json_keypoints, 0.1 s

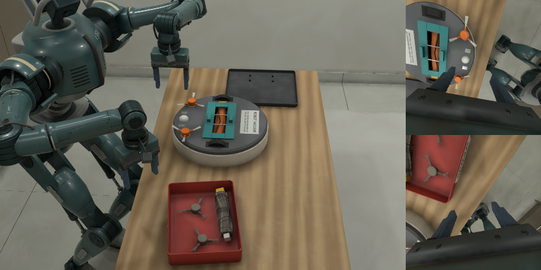R 460 -276 122, 0 0 -100, -45 -89 0, 80. L 390 55 210, 0 -1 -100, -95 -30 0, 80. Base. Camera 1050 -1088 1036, -35 71 -62, 91 42 -3
{"right": {"points": [460.2, -275.7, 241.8, 482.6, -231.1, 121.7, 437.5, -320.6, 121.8]}, "left": {"points": [389.9, 56.9, 330.2, 342.2, 40.2, 210.5, 437.3, 70.5, 210.0]}, "base": [0.0, 0.0, 0.000]}

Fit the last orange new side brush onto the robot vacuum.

{"done": true}
